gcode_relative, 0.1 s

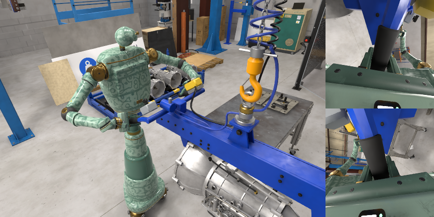R 399 -219 707, 17 95 -28, 46 -32 -83, 34. L 398 200 706, 16 -95 -28, -46 -32 83, 34. Base. Camera 1267 -819 1418, -63 58 -52, 70 71 -4

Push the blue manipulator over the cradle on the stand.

T1 G91 G1 X0.0 Y0.0 Z0.0 A0.0 B0.0 C0.0 S0.0
T2 G91 G1 X0.0 Y0.0 Z0.0 A0.0 B0.0 C0.0 S0.0
M100 (base) 3.5 0.0 0.0
